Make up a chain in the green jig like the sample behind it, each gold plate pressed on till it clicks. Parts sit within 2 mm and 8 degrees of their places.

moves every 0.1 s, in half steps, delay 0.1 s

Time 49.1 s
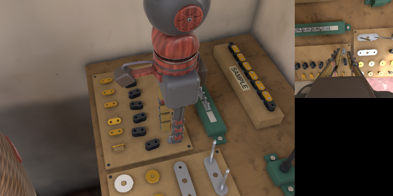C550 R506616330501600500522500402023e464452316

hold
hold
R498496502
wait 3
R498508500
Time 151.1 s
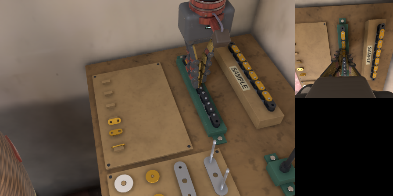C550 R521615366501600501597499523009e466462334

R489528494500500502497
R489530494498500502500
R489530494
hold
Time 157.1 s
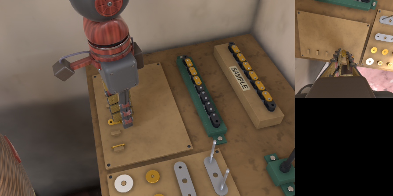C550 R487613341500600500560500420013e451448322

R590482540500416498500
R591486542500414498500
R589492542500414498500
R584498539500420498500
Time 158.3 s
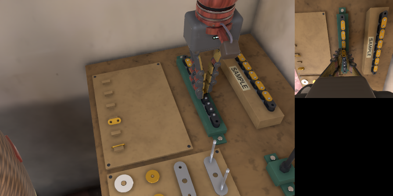C550 R523615358500600500597500524013e467461330

hold
R498500500
R498502500
R498504500
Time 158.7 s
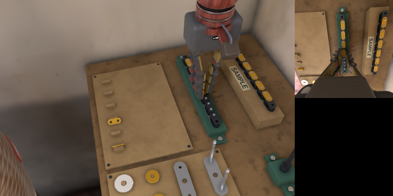C550 R523616358500600500597500524013e467462330

hold
hold
R498500498500500498510
R498500498500500498506
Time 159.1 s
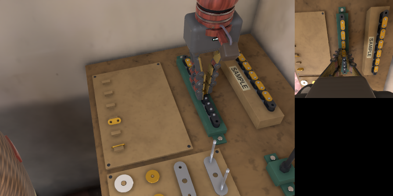C550 R523616358500600500597500524013e467462330

hold
hold
hold
hold
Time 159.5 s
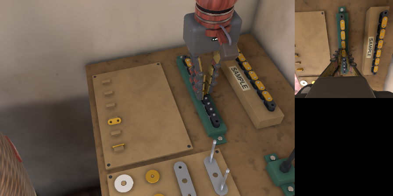C550 R523616358501600500597499524019e467462330

R496498499
R496490499
R498484500
R498484500
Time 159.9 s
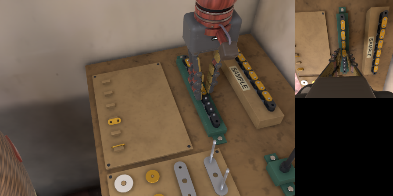C550 R523614358501600500597499524019e467461330

hold
hold
R500498500500500500490
hold
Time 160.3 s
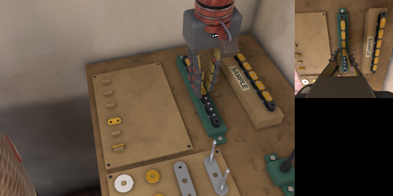C550 R523614358501600500597499524019e466461330

hold
hold
hold
hold
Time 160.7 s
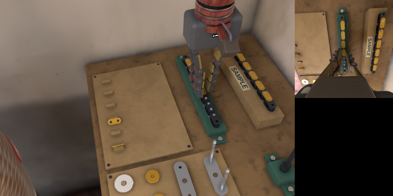C550 R523614358501600500597499524007e466461330

hold
R498500500
R498504500
R495512497
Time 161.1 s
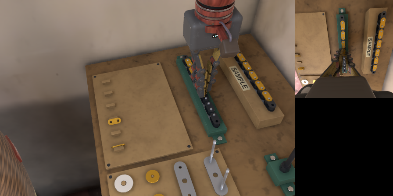C550 R523615358501600500597499524007e467461330

R493516496
R491520496
R491526496
R489530494
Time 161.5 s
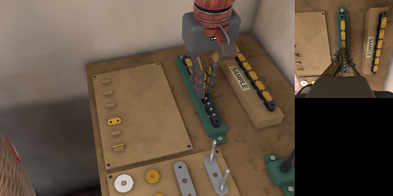C550 R523616358502600501597498524008e467462330

hold
R489530494
R491528494
R493516496
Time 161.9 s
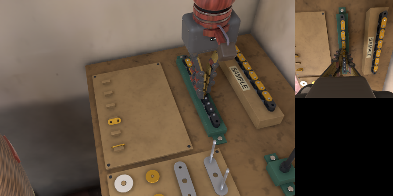C550 R523616358502600501597498524007e467462330

R497504497
R498500498
hold
R497500497
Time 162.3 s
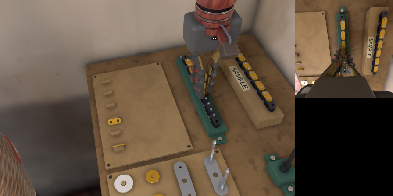C550 R523616358500600500597500524007e467462330

hold
hold
R497492497
R495486503
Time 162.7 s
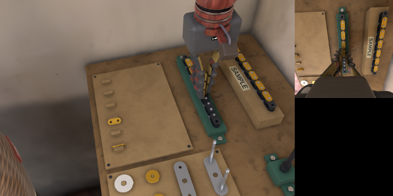C550 R523615358500600500597499524007e467461330

R492486529
R487492552
R489500541
R495506515
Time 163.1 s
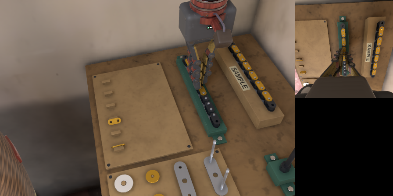C550 R521614365501600500597499524007e465461334

R497514497
R495520493
R491524492
R490532492
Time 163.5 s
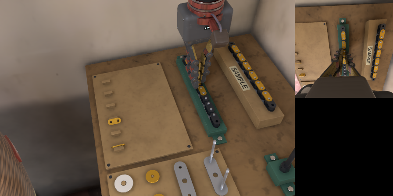C550 R521616366501600501597498524007e466462334

R490536492
R490538492
hold
R490536492
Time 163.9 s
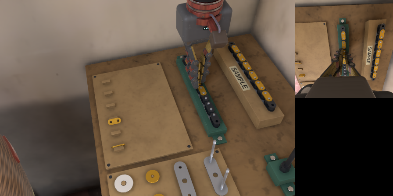C550 R521616366502600501597498524007e466463335

R493520494
R497504495
R498500498
hold
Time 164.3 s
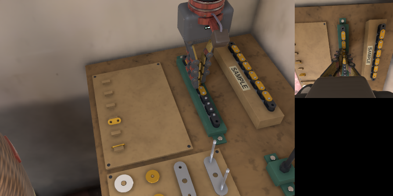C550 R521616366500600500597500524007e466463335

hold
hold
R497486495
R493474492500504500523
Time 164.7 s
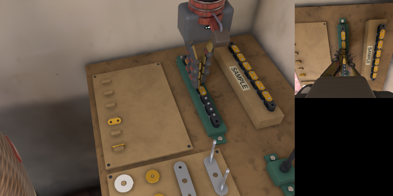C550 R521615366500600500597500524007e465462334

R478472479500522500500
R455480462500542500500
R438484448500556500500
R429488442500564500500
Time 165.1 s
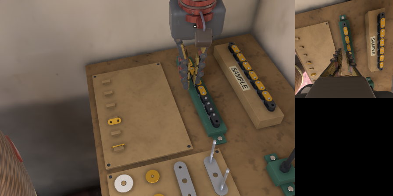C550 R511610357501600500600499490024e460455330

R422494434500574500500
R415498428500580500500
R412502426500582502500
R414508426500582502500
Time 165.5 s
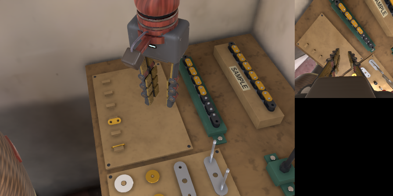C550 R493611341501600501577500436030e452448322

R419514431500578502500
R425516439500570502500
R436516447498560502500
R448516456498550500500
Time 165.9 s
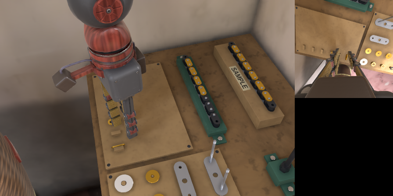C550 R479614330501600500541500409030e449446317

R469516473500530500500
R490514492
R498508500
hold
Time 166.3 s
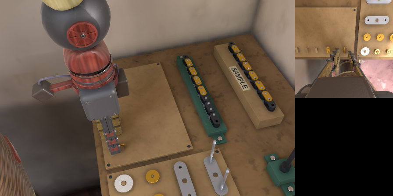C550 R475618327501600500528500404030e450448316

hold
hold
R496498518
R495500534
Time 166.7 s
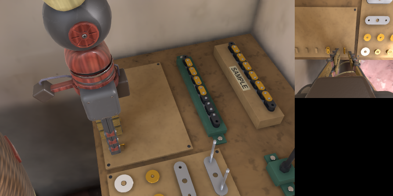C550 R475618328501600500528500404030e450448317

R496504526
R498506510
R502504500
R508502502
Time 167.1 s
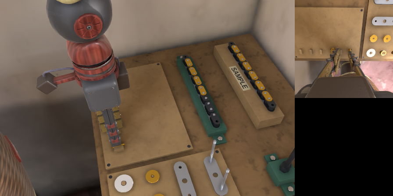C550 R475619332501600500528500404030e450449320

R511502506
R510500508
R511500506
R507498504
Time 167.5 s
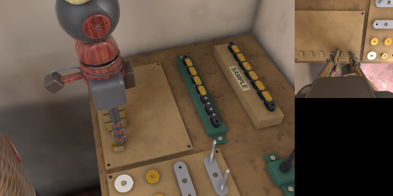C550 R478620333501600500528500404030e451450321

R503492503
R499486496500500500493
R491488476
R485492458
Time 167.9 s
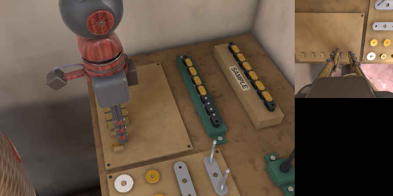C550 R478618332501600500529500404030e451449319

R489494467
R495496485
hold
hold
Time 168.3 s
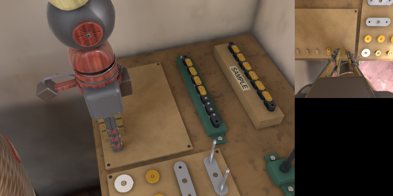C550 R476618327501600500528500404023e450448317

hold
hold
R488498508500504500507
R480500518500508500500
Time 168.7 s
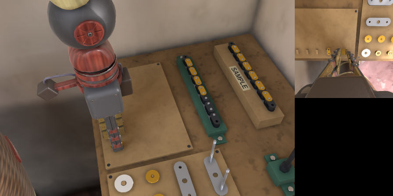C550 R476618328501600500527500404023e450448317

R477500522500508500500
R479500520500508500500
R487498512
R495500503
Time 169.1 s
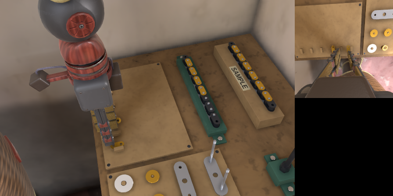C550 R471619332501600500522500403030e448448321

R500506500
R500512498
R500512498
R498510498
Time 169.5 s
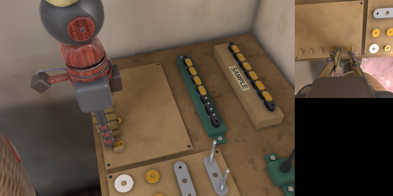C550 R472621332500600500522500402030e450451322

R502506500
R508502502
R512502503
R514502503502498498500
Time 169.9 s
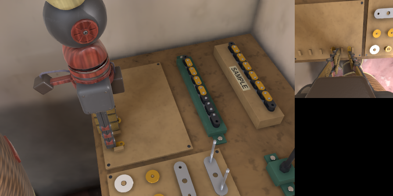C550 R473622333500600500522499402030e451451322

R516502503
R514502501500498500500
R516502503
R516502503
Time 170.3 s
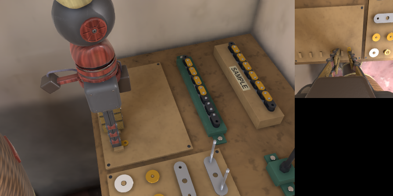C550 R476622333500600499523499403030e452452322

R516502503
R518502504
R518502504
R516502503
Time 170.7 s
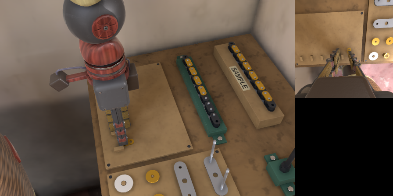C550 R480622334500600499523499403030e453452322

R516502503
R516502503
R516502503
R516502503
